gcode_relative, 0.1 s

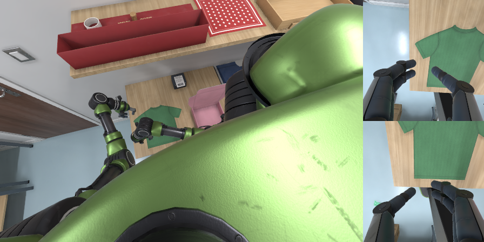R 324 90 1001, 2 -3 -100, -19 -98 3, 31, tips 0 -24 145, 12 23 147, -12 23 147. L 541 100 1003, 0 0 -100, -34 -94 0, 31, tips 0 25 145, 12 -23 146, -12 -23 146. Base. Camera 76 -29 1801, 26 -18 -95, -56 -83 0

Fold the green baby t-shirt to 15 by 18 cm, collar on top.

T1 G91 G1 X-1.9 Y4.6 Z0.7 A0.5 B0.3 C-1.7 S31.0
T2 G91 G1 X-0.2 Y-0.5 Z0.0 A0.0 B0.0 C0.0 S31.3
